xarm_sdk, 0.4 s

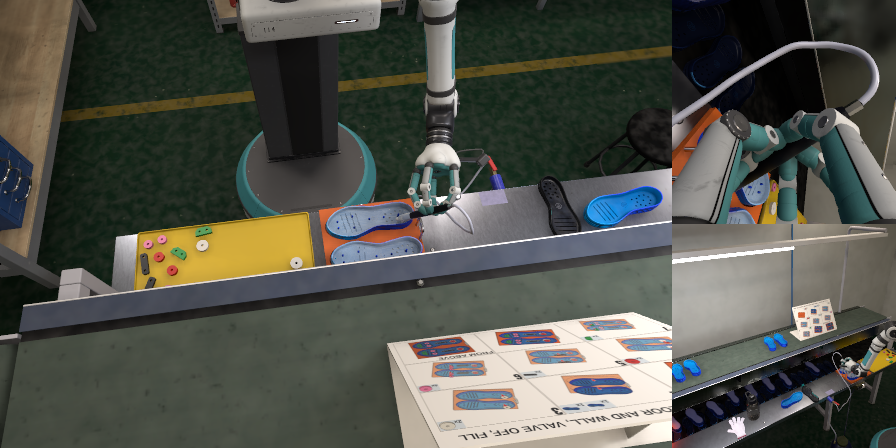R 619 264 160, 93 -24 -29, -13 -93 34, 16, tips 0 -10 139, 11 -9 141, 9 17 143, -8 18 143, -11 -9 141. Base. Camera 1037 -17 1035, -43 6 -90, 15 99 0
arm.set_servo_cartesian([618.6, 264.4, 160.2, 130.2, -63.5, 38.6])
arm.set_gripper_position(88)
arm.move_thumb(0.0, -9.6, 138.6)
arm.move_index(11.1, -9.2, 140.8)
arm.move_middle(8.9, 17.0, 142.9)
arm.move_ring(-8.1, 18.0, 143.5)
arm.move_little(-11.3, -9.3, 141.2)
base.move(0.0, 0.0, 0.0)

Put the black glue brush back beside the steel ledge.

arm.set_servo_cartesian([626.8, 243.1, 156.4, 125.9, -60.1, 43.7])
arm.set_gripper_position(7)
arm.move_thumb(2.0, -1.7, 132.8)
arm.move_index(1.8, 16.5, 128.6)
arm.move_middle(5.8, -15.9, 120.0)
arm.move_ring(-7.3, -16.1, 121.6)
arm.move_little(-3.4, 12.7, 131.3)
base.move(0.0, 0.1, 0.0)
